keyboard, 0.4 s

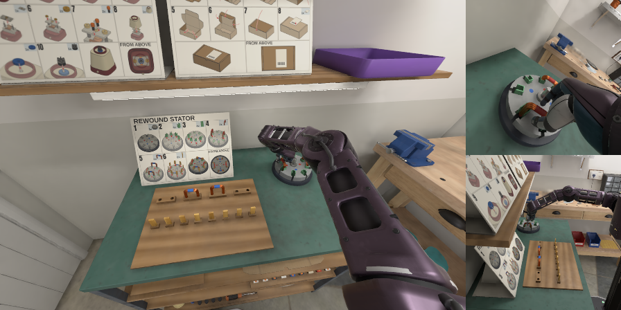R 234 478 542, 4 99 17, 99 -5 9, 13, tips 13 21 105, 12 58 105, 6 35 59, -9 33 53, -18 32 48. Base. Head -7 39. Camera 1418, 0 64 77, 100 0 0

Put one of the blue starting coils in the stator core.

> a29 r25 s15 k3 q9 middle 0 0 1 ring 0 0 2 little 1 0 1
